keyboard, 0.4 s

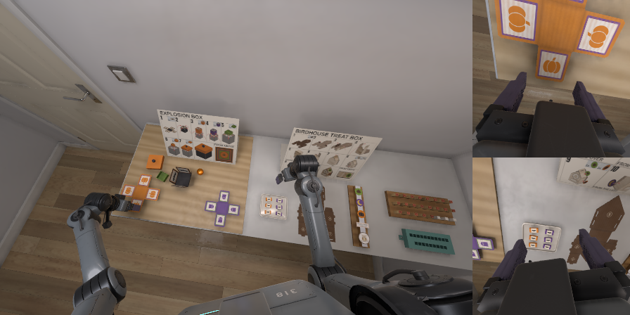R 247 787 198, 0 100 0, 98 0 20, 94. L -549 907 82, 0 100 0, 99 0 -14, 84. Base. Camera 989, 0 93 36, 100 0 0

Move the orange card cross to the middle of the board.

L> f8
